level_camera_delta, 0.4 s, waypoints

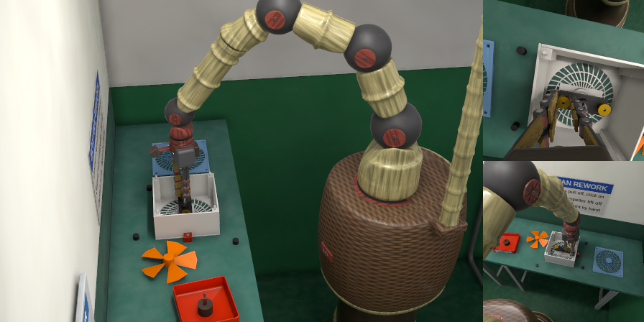R -166 1286 1620, 0 100 -1, 35 -1 -94, 22. Base. Camera 1344, 0 59 81, 100 0 0

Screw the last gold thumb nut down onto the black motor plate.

R500501500500537500515 B500499500
